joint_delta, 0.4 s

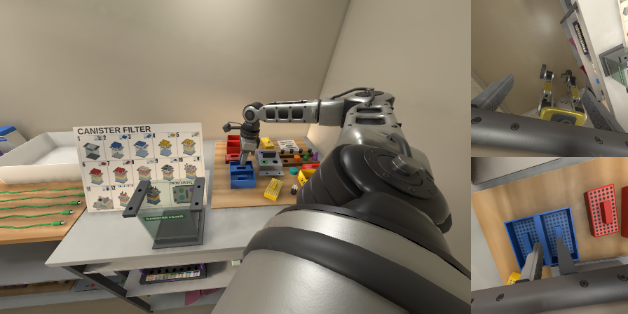R joints 102 93 -115 98 93 -70 -36, 362 -492 94, 12 11 -99, 63 -77 0, 22. L joints 148 40 -116 101 134 -98 54, 361 179 417, 0 0 -100, 0 -100 0, 110. Torso joints 469. Base. Head -54 38. Camera 91 -70 505, 46 -64 -61, -81 -59 0

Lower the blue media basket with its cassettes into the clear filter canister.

R483454497523442445584500 B500500500 E500500
